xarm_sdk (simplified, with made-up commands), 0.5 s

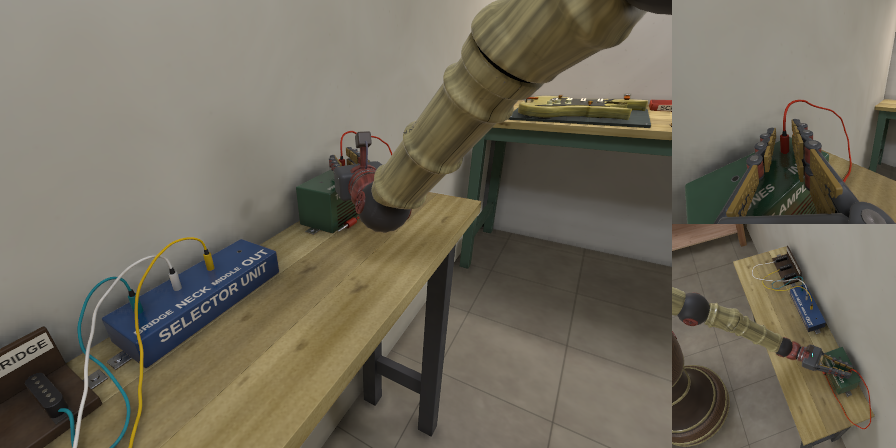R 693 -636 120, 52 -86 -2, -86 -52 1, 26. Base. Camera 439 109 360, 31 -84 -45, -94 -32 -6
arm.set_servo_cartesian([692.6, -635.7, 120.4, 144.5, -88.6, -23.3])
arm.set_gripper_position(165)
base.move(0.0, 0.0, 0.0)

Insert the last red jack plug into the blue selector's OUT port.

arm.set_servo_cartesian([691.5, -634.5, 119.2, 146.8, -88.5, -25.6])
arm.set_gripper_position(180)
